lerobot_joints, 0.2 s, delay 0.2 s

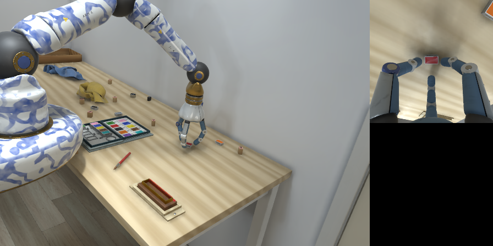R joints -13 60 -36 86 42 49 54, 580 -91 29, -1 0 -100, -4 -100 0, 45, tips 0 -31 147, 26 15 147, -26 15 146. Torso joints 573. Base. Camera -121 -761 517, 65 65 -40, 74 -67 12
{"j1.pos": -13.3, "j2.pos": 60.0, "j3.pos": -35.7, "j4.pos": 86.0, "j5.pos": 42.3, "j6.pos": 48.7, "j7.pos": 54.3, "grip.pos": 31, "thumb_x.pos": 0.0, "thumb_y.pos": -30.5, "thumb_z.pos": 146.6, "index_x.pos": 26.0, "index_y.pos": 15.2, "index_z.pos": 146.6, "middle_x.pos": -26.1, "middle_y.pos": 15.2, "middle_z.pos": 146.5, "t1.pos": 573.2, "forward.pos": 0.0, "left.pos": 0.0, "turn_left.pos": 0.0}

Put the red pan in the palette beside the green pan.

{"j1.pos": -13.5, "j2.pos": 61.4, "j3.pos": -36.2, "j4.pos": 85.8, "j5.pos": 44.0, "j6.pos": 48.2, "j7.pos": 53.2, "grip.pos": 23, "thumb_x.pos": 0.0, "thumb_y.pos": -23.1, "thumb_z.pos": 146.6, "index_x.pos": 20.6, "index_y.pos": 11.9, "index_z.pos": 146.6, "middle_x.pos": -20.8, "middle_y.pos": 12.5, "middle_z.pos": 146.5, "t1.pos": 572.2, "forward.pos": 0.0, "left.pos": -0.1, "turn_left.pos": 0.0}
